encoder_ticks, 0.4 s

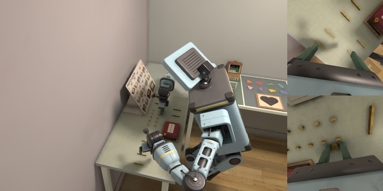R joints 92 56 -86 133 -111 87 85, 356 -221 12, 0 0 -100, -14 -99 0, 32. L joints 93 74 -68 131 -92 73 -12, 407 259 113, 14 -32 -94, -92 -38 -1, 106. Torso joints 401. Base. Camera 333 1130 1222, 10 -78 -61, -99 -13 0
3099,2687,1073,3557,780,3041,3012,32,3109,2886,1270,3536,1000,2877,1907,106,401,0,0,2048

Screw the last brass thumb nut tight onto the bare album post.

3104,2683,1076,3558,788,3052,3015,15,3109,2886,1270,3536,1000,2877,1907,106,401,0,0,2048
